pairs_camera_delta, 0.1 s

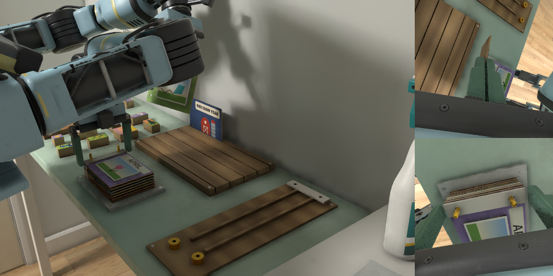R -242 36 1056, 4 92 40, 81 -26 52, 110. L -48 -162 1009, 17 96 -21, -67 -5 -75, 1. Base. Camera 1278, -5 -92 -39

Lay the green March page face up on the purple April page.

R: position x=+0 y=-3 z=-1 | L: position x=+0 y=+0 z=+0 grip=+2 | base forward=+0 left=+0 turn_left=+0.0
